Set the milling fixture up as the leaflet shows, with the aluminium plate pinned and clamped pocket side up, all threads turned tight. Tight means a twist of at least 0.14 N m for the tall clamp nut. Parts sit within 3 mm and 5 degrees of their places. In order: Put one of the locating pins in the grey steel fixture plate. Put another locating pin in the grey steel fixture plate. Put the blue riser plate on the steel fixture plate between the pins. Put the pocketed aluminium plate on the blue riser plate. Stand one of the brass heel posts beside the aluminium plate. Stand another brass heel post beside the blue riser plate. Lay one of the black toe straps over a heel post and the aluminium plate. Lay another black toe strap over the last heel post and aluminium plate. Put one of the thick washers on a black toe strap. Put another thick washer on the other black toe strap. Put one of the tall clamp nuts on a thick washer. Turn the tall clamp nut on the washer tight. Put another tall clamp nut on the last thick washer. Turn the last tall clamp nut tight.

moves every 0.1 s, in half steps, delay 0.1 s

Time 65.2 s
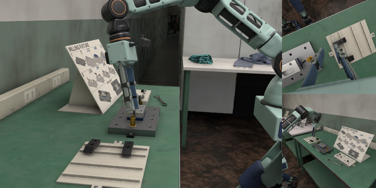C514 R494563471521595478466486407036e557480524

R499504469490566482500e506498517
R499506469492568482500e506496514
R498510470495568482500
R498512473498566482500
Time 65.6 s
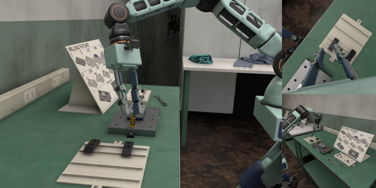C514 R494564465519591463427488432036e558479527

R498516473500566483500
R497520477502566486500
R497528477503564491500
R497542477500562497500
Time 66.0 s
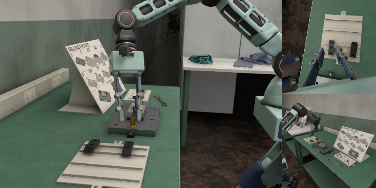C514 R493569459507589456402500483036e561475525

R497548483500546500500
R498544493500522500500
R500530497e490510505
R501514499
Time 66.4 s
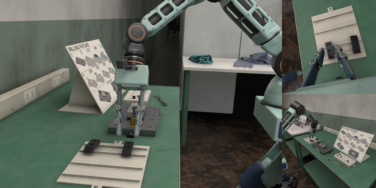C514 R493577455496589455400500510036e564472522

R500502500
hold
hold
R501510499
R501520499
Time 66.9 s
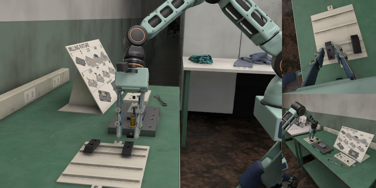C514 R493579455496589455400500510036e563473523

R501526499
R501528501
R501524501
R500518500
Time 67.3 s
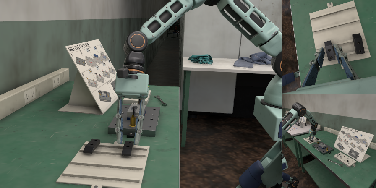C514 R493584455496589455400500509036e561475523

hold
hold
hold
R500502500500498500479
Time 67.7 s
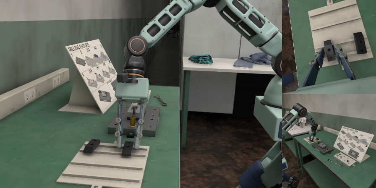C514 R493587455496589455400500509036e560476523

hold
R499502501
hold
hold
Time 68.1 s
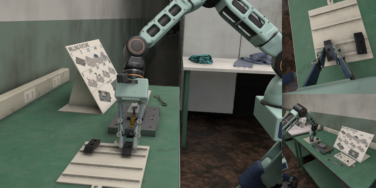C514 R493587455496589455400500508026e560476523

hold
R500482500
R500460500
R500430503
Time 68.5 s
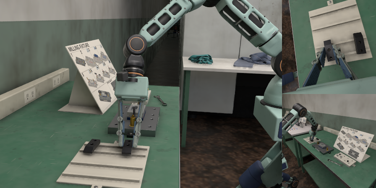C514 R493585455496589455400500509026e560475523

R502410513
R505408541e543462519
R508424573501500499500e545468534
R507456600500502500500e539478543
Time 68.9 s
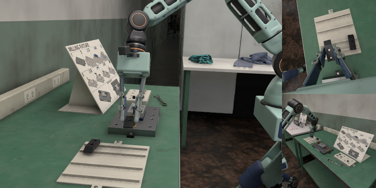C514 R494566462496590456400500509026e568467524

R507484612e534488549
R509498616499502499500e527494547
R510500617e525496546
R509498616e522500543
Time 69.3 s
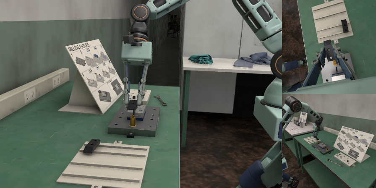C514 R496563486495589455401500511026e577464534

R508498620503502500500e522502540
R509498621e522506540
R510498620e518508542
R510498617e514512541
